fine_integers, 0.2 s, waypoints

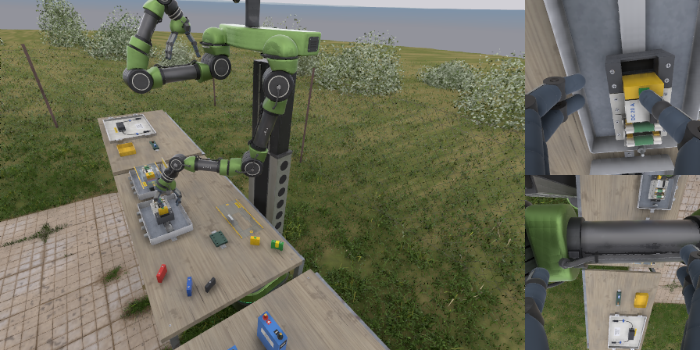R 240 -241 1632, 0 0 -100, 100 0 0, 126, tips 0 -75 146, 12 74 147, -12 74 147. L 482 -84 983, 0 0 -100, 94 -35 0, 54, tips 0 36 146, 12 -35 147, -12 -35 147. Base. Camera 814 943 1800, -58 -62 -54, -75 66 4
23967,-24119,163199,-22208,-22207,10,12610,0,-7485,14559,1152,7362,14674,-1151,7362,14674,48162,-8382,98334,25810,17899,34,5422,0,3622,14555,1152,-3479,14654,-1151,-3541,14703,0,0,0

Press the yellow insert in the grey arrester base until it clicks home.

24079,-24159,163176,-22208,-22208,31,12610,0,-7483,14560,1152,7360,14675,-1151,7360,14675,48252,-8405,98301,25812,17908,28,5386,0,3713,14556,1152,-3533,14656,-1151,-3532,14700,0,0,-1
